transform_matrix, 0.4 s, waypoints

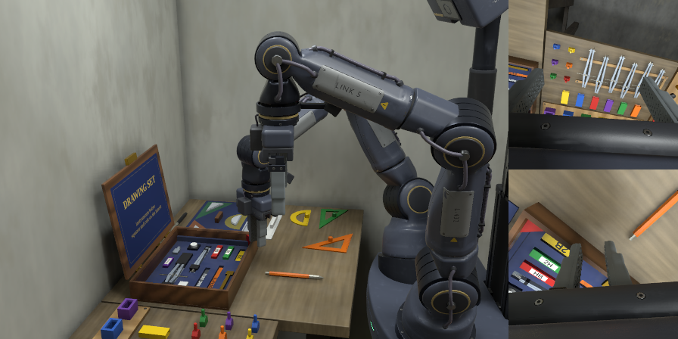R 446 -68 71, 0 0 -100, -62 78 0, 25. L 375 322 345, 0 0 -100, 0 100 0, 110. Base. Camera 341 1212 695, 8 -94 -33, -100 -8 -3
right matrix: -0.783 -0.622 0.004 0.446 -0.622 0.783 -0.003 -0.068 -0.002 -0.005 -1.000 0.071; gripper: 0.025
left matrix: -1.000 0.000 -0.003 0.375 0.000 1.000 -0.001 0.322 0.003 -0.001 -1.000 0.345; gripper: 0.110
base: 0.000 0.000 0.000

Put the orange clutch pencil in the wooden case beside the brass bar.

right matrix: -0.996 -0.085 -0.003 0.386 -0.085 0.996 -0.003 -0.032 0.003 -0.003 -1.000 0.063
left matrix: -1.000 0.000 -0.001 0.375 0.000 1.000 -0.001 0.322 0.001 -0.001 -1.000 0.344
base: 0.000 0.000 0.001
